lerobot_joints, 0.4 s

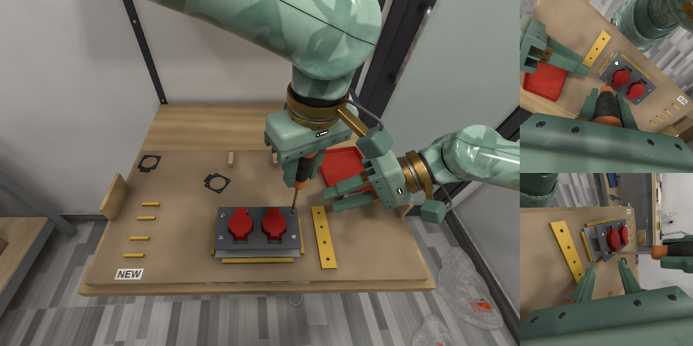R joints 80 67 -90 118 138 -49 38, 401 -141 122, -1 82 -57, -1 57 82, 42. L joints 133 -3 -115 94 148 -78 129, 397 -66 203, 1 0 -100, -43 90 0, 30. Torso joints 318. Base. Head 0 50. Camera 150 0 500, 64 0 -77, 0 -100 0
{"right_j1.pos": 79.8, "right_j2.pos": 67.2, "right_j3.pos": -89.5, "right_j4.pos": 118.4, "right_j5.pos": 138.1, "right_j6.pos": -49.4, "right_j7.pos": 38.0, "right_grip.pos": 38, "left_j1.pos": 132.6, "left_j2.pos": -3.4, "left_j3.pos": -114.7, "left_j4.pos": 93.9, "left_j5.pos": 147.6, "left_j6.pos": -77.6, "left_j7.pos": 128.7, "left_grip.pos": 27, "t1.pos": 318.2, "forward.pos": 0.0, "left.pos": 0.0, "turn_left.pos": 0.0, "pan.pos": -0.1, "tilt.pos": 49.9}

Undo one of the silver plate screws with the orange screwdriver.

{"right_j1.pos": 79.8, "right_j2.pos": 67.2, "right_j3.pos": -89.5, "right_j4.pos": 118.4, "right_j5.pos": 138.1, "right_j6.pos": -49.4, "right_j7.pos": 38.0, "right_grip.pos": 38, "left_j1.pos": 134.7, "left_j2.pos": -4.1, "left_j3.pos": -116.1, "left_j4.pos": 93.8, "left_j5.pos": 149.6, "left_j6.pos": -76.2, "left_j7.pos": 134.8, "left_grip.pos": 0, "t1.pos": 318.1, "forward.pos": 0.0, "left.pos": 0.1, "turn_left.pos": 0.0, "pan.pos": -0.1, "tilt.pos": 49.9}
